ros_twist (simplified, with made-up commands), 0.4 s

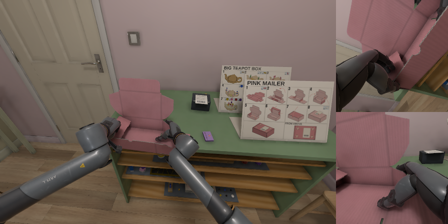R 676 12 824, 41 63 -66, 91 -31 27, 77, tips 27 1 124, 28 96 124, 6 93 125, -16 88 121. L 613 242 875, 36 34 -87, -92 27 -28, 38, tips 17 -18 124, 26 -72 124, 6 -74 125, -14 -68 121. Base. Camera 136 -3 1323, 82 -2 -57, -3 -100 0

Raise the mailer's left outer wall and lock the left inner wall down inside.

right_twist: {linear: {x: 0.000, y: 0.000, z: 0.000}, angular: {x: 0.00, y: 0.00, z: 0.00}}
right_gripper: {position: 0.079}
right_thumb: {thumb_x: 0.000, thumb_y: 0.000, thumb_z: 0.000}
right_index: {index_x: 0.000, index_y: 0.000, index_z: 0.000}
right_middle: {middle_x: 0.000, middle_y: 0.000, middle_z: 0.000}
right_ring: {ring_x: 0.000, ring_y: 0.000, ring_z: 0.000}
left_twist: {linear: {x: 0.000, y: 0.004, z: 0.008}, angular: {x: -0.72, y: -0.03, z: 0.02}}
left_gripper: {position: 0.037}
left_thumb: {thumb_x: 0.001, thumb_y: 0.003, thumb_z: 0.001}
left_index: {index_x: 0.000, index_y: 0.000, index_z: 0.000}
left_middle: {middle_x: 0.000, middle_y: 0.000, middle_z: 0.000}
left_ring: {ring_x: 0.000, ring_y: 0.000, ring_z: 0.000}
cmd_vel: {linear: {x: 0.000, y: 0.000}, angular: {z: 0.000}}
